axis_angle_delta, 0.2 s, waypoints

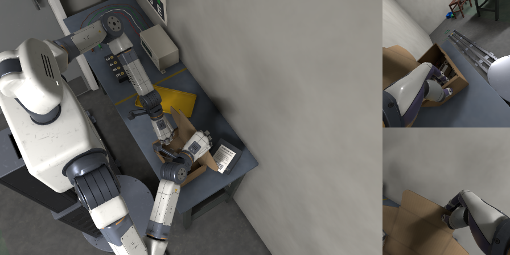R 463 -136 1078, 47 38 -80, 83 12 55, 0, tips 16 40 123, 19 53 126, 4 51 124, -13 48 122, -28 49 109. L 363 12 870, 0 0 -100, 5 100 0, 3, tips 17 -36 124, 19 -55 126, 4 -54 125, -12 -52 122, -28 -52 110. Base. Camera 149 -541 2230, 24 36 -90, 85 -53 2

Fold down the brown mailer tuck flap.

right position: -0.3 0.0 -0.5; rotation: 0.05 -1.00 -0.05 9.7; gripper: 0.0; thumb: 0.2 2.6 -1.3; index: 0.0 -1.9 -0.9; middle: 0.1 -0.6 -0.3; ring: 0.1 -0.4 -0.2; little: 0.1 -0.2 -0.1
left position: 0.0 0.0 0.0; rotation: 0.09 -0.06 0.99 0.2; gripper: 0.0; thumb: 0.0 -3.1 -1.4; index: 0.0 1.7 -0.7; middle: 0.0 0.7 -0.4; ring: 0.1 0.5 -0.2; little: 0.0 0.0 0.0
base: 0.0 0.0 0.0
